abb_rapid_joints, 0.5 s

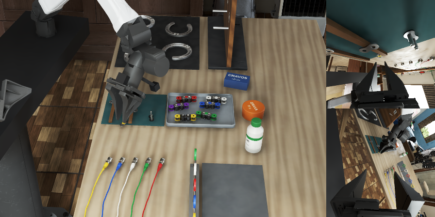R joints -17 -78 164 51 45 98, 218 -192 195, 67 53 -52, 72 -33 61, 75. L joints 31 50 76 43 45 -76, 429 -28 29, -26 -67 -70, 93 -36 1, 21. Camera 835 -1192 1004, -19 77 -61, 97 24 0
T_ROB_R: MoveAbsJ [-17.4,-78.1,164.1,51.1,45.4,97.6], vmax, fine, tool0;
T_ROB_R: g_MoveTo 75.0;
T_ROB_L: MoveAbsJ [31.2,50.3,76.0,43.4,45.3,-76.0], vmax, fine, tool0;
T_ROB_L: g_MoveTo 20.7;

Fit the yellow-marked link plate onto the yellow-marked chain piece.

T_ROB_L: MoveAbsJ [31.2,51.0,76.1,42.8,45.7,-75.9], vmax, fine, tool0;
